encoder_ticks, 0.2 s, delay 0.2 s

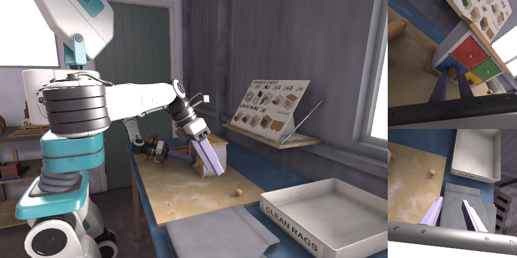R joints 103 80 -100 129 -112 80 49, 451 -363 182, 45 -14 -88, 0 -99 15, 55. L joints 58 39 -109 113 -35 -63 -18, 521 65 53, 90 -34 -27, 0 -62 78, 25. Torso joints 366. Base. Camera 168 -932 448, 35 91 -22, 93 -36 0
3225,2953,910,3518,772,2958,2611,55,2709,2493,803,3335,1648,1331,1847,25,366,0,0,2048

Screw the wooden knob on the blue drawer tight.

3226,2953,911,3516,774,2958,2609,54,2794,2417,756,3356,1831,1199,1571,20,365,0,0,2048
